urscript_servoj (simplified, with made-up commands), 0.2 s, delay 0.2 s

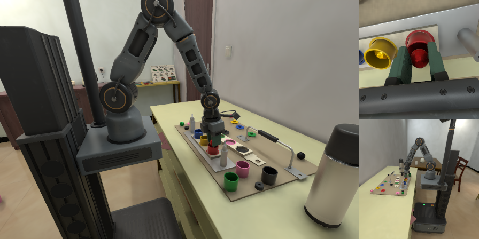R joints 18 25 131 9 16 -26, 406 -103 838, 14 0 -99, 0 -100 0, 28. Torso joints 486. Base. Camera 90 -632 1181, 28 89 -37, 95 -31 -4
servoj([0.3117, 0.4420, 2.2845, 0.1503, 0.2812, -0.4491])
rq_move(180)
set_torso([0.486])
set_base([0.000, 0.000, 0.0000])

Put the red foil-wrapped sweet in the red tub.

servoj([0.3119, 0.4493, 2.2855, 0.1543, 0.2726, -0.4535])
rq_move(139)
set_base([0.000, 0.000, -0.0001])
